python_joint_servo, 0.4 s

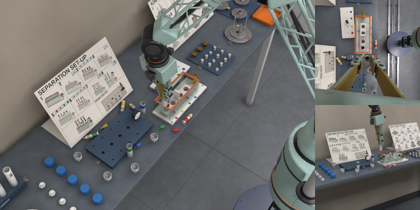R joints -21 29 115 -14 42 -50, 642 179 218, -3 -18 -98, -99 14 1, 23. Torso joints 160. Camera 30 1064 1492, 37 -50 -78, -80 -60 1
arm.servo_j([-0.370, 0.508, 2.005, -0.240, 0.742, -0.878])
arm.gripper.move(0.023)
torso.move(0.160)

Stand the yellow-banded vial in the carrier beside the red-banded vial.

arm.servo_j([-0.243, 0.524, 2.039, -0.323, 0.665, -1.034])
arm.gripper.move(0.020)
